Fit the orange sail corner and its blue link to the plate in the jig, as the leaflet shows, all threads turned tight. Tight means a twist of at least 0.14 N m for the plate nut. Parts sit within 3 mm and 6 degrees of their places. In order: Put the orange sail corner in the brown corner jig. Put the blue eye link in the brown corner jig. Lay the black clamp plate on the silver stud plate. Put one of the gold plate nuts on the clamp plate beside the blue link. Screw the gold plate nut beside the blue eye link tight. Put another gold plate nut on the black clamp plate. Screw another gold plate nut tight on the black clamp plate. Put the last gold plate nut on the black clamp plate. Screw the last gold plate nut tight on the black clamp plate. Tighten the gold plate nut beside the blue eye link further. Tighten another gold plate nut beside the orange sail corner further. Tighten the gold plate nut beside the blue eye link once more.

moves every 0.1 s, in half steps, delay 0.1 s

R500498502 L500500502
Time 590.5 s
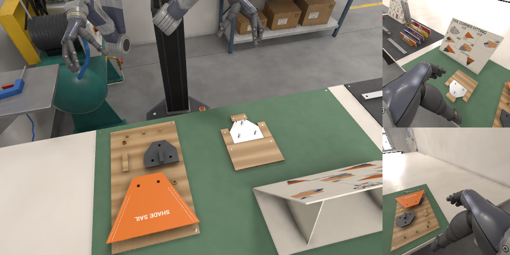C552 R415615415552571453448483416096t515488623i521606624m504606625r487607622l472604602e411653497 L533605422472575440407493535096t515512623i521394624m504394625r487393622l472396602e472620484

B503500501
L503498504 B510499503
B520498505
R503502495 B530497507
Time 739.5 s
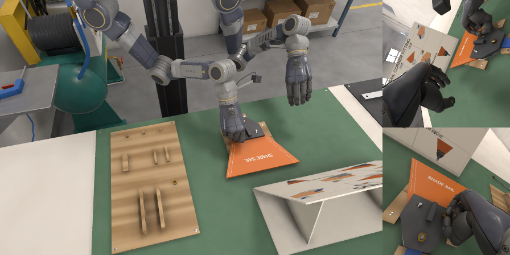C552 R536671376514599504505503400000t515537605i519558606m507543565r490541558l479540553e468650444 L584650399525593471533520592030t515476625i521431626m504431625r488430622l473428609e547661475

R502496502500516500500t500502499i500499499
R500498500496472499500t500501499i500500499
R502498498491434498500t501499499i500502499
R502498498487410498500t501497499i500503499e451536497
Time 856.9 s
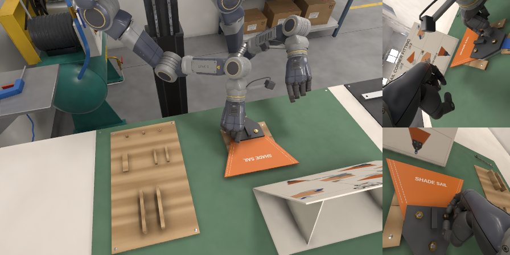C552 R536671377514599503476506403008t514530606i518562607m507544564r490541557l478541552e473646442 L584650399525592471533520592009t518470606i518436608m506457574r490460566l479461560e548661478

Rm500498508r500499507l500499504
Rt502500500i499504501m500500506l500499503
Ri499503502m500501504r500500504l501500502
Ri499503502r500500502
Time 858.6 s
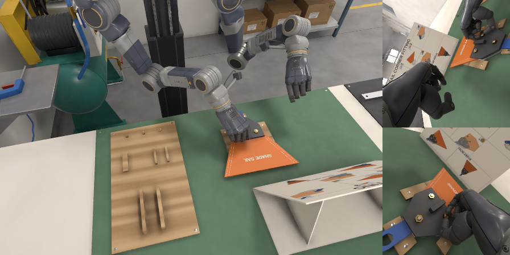C552 R536671376513599503563494422003t517534606i518561609m507544574r490540566l478539559e458656438 L584650398525592471533520592009t518470606i518436608m506457574r490460566l479461560e548661477

Rt500498500i500498499
Rt501505497i502490495m500500498r500500499l501500499
Rt502513492i504483490m500500497r500500497l501500497
Rt503519489i505479486m500500497
R496500503500504500500m500500497r500500497
R496500503502520500500t503520488i505479486m500500497r500500497l501500498
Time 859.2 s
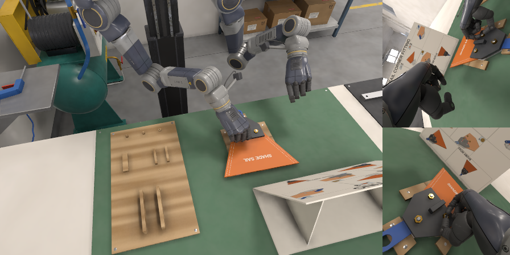C552 R536671376513599503563494422002t518534605i518558608m507544572r490540563l479539557e458656438 L584650398525592471533520592009t518470606i518436608m506457574r490460566l479461560e548661477

R496500503504540501500m500500497l501501498e518492517
R497500505506548501500m500500497r500500497l500501498
R497502505506550501500t504520487m500500497r500500497l500500498
R495502505507550503500
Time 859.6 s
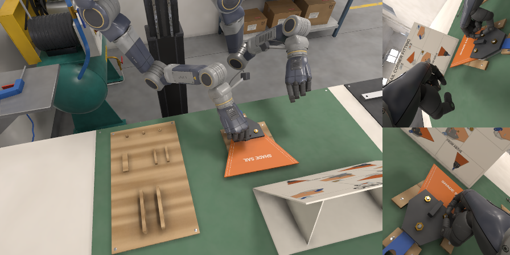C552 R537671376514599503542497409001t516535606i518558608m507544568r490540561l479540555e461655441 L584650398525592471533520592009t518470606i518436608m506457574r490460566l479461560e548661477

R495502505507548503500m500500497r500501498l500501498 L496498503
R494502503504530501500
R494502503502512500500
Rm500501498r500501499l500501499
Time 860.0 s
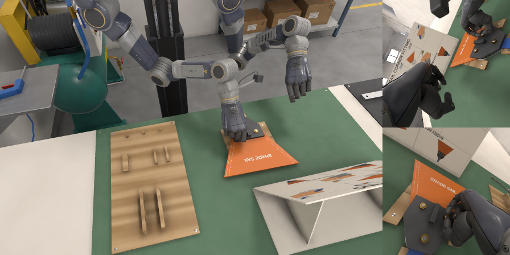C552 R537671376514599503512501401001t513535606i518559609m507544565r490540558l479541552e466652442 L584650398525592471533520592009t518470606i518436608m506457574r490460566l479461560e548661477

hold
Rt506516491i503483489
Rt502506497i501494497m500499501
Rt500499500i500501500r500499501l500499501
Rt499497500i499502500
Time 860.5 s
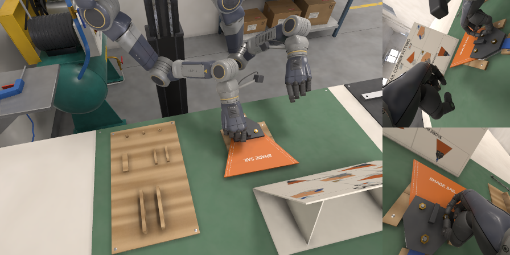C552 R537671376514599503511501401002t514535606i519559609m507544563r490541557l478542551e466651442 L584650399525592471533520592009t518470606i518436608m506457574r490460566l479461560e548661477

Rt500496501i499504500
Rt500495500i499505500
Rt502497500i499506500m500500505r500500502l501499502
Rt503498500m500500506r499501505l501499504
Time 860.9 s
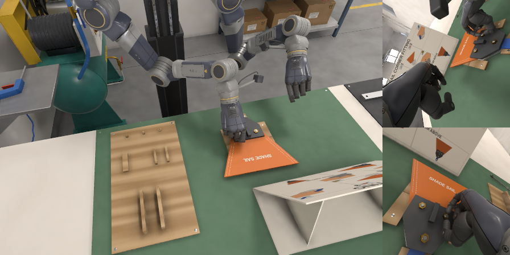C552 R536671376514599503511501401007t513531606i518562608m507544564r491540558l478541552e466652442 L583650399525592471533520592009t518470606i518436608m506457574r490460566l479461560e548661477

Rt503500500m500500506l500499503
Rt502500500i499502500m499500506r500500503
Rr500500502l500500502
Rt501500500r500500502
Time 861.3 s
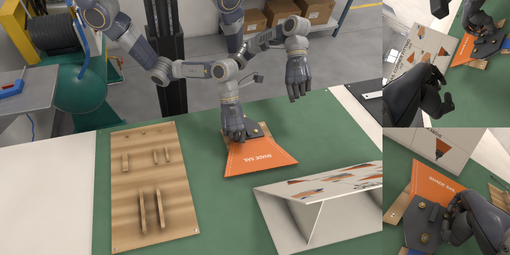C552 R536671376514599503511501401009t516530606i518565607m507543571r490541563l478540556e466652442 L584650399525592471533520592009t518470606i518436608m506457574r490460566l479461560e548661477

Rr500500502
R498496502t501502500i500499500r500500502l501499502
R498478502500498500500t501504499i501497499m500500498r500500499l501500500
R498458502500494500500i501496499r500500498l500500498
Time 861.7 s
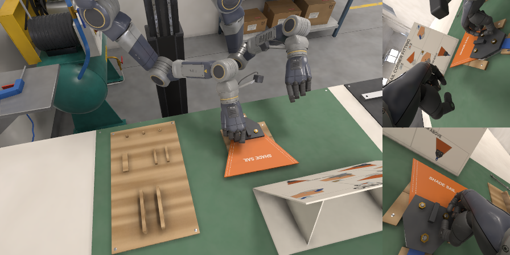C552 R536671376514599503511501401009t517531606i517566607m506543574r490541565l479539558e466652442 L584650399525592471533520592009t518470606i518436608m506457574r490460566l479461560e548661477

R499452506496476501500t500502499i500497499l500500498
R502458510494454501500t500498500i500500501m500500501r500500501l500500501
R503476514492438502500t499496501i499502501m500500502r500500502
R503492516490430502500t500496501
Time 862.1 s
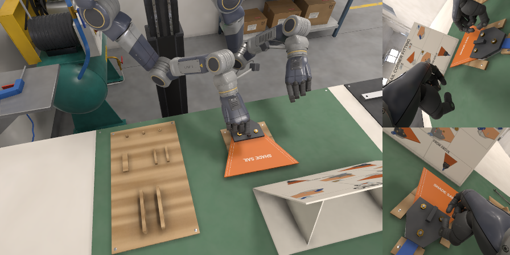C552 R537661378512599503541498409007t518532606i518564607m506543573r490541564l479539558e466652440 L584650399525592471533520592009t518470606i518436608m506457574r490460566l479461560e548661477

R503498516490426502500t500497501m500501502r500500502l500500502
R505498513492426502500i500501500
R505500515492426502500e498498480
R503500516492426502500e504494479
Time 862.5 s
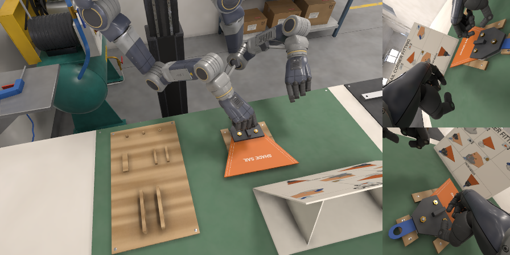C552 R538661381509600502579494439010t518529606i518565608m506544574r490540566l478539560e462653437 L583650399525592471533520592009t518470606i518436608m506457574r490460566l479461560e548661477

R503498516494426503500
R503498516494426503500
R505498515494426501500
R505498515494426501500
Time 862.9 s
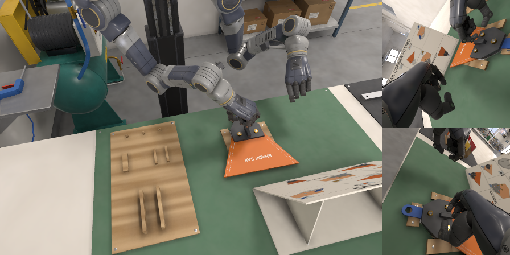C552 R539661384505600501600495499011t518529607i518566608m506544574r490541566l478539560e465650429 L584650399525592471533520592009t518470606i518436608m506457574r490460566l479461560e548661477

R503498516496426503500
R503498516496426503500
R503498516496426503500
R503500516496426503500e533450461
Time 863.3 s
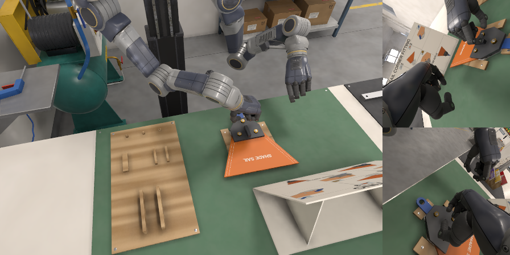C552 R541661387503600501588497547011t518529607i518566608m506544574r490541566l478539560e469645421 L584650399525592471533520592009t518470606i518436608m506457574r490460566l479461560e548661477

R503500514498428502500
R505500515498430502500
R502516510498450502500
R499534506500472502500
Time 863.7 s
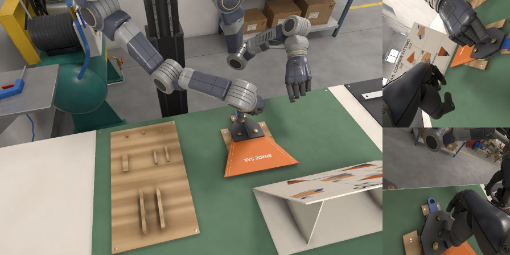C552 R542663390500600500549500587011t518529607i518566608m506544574r490541566l478539560e476632412 L584650399525592471533520592009t518470606i518436608m506457574r490460566l479461560e548661477

R497534505500488500500
R496522503
hold
R498502500
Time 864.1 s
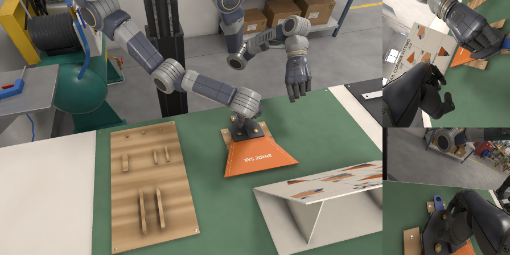C552 R542668390500600500544500590011t518529607i518566608m506544574r490541566l478539560e476632411 L583650399525592471533520592009t518470606i518436608m506457574r490460566l479461560e548661477

hold
hold
R498506502500530500500t500501500
R498512500500558500500t500503499i500497499m500500499r500500499l500500499
R496512501500568500500t500501500i499500500m500499500l501500500
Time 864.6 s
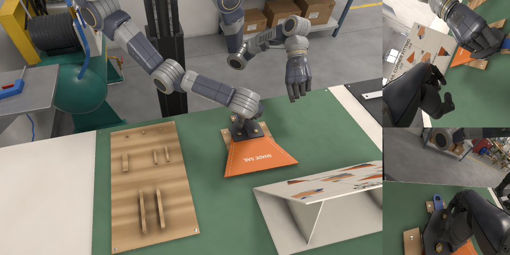C552 R542670390500600500558500582011t518529607i518566608m506544574r490541566l478539560e473638415 L584650398525592471533520592009t518470606i518436608m506457574r490460566l479461560e548661477

R496506501500564500500t500503499i500497499m500500499l501500499
R496504501500538500500t500502500i500497500m500500501l501500500
R498500502500512500500t500503500i501496500
Rt500503501i501496501
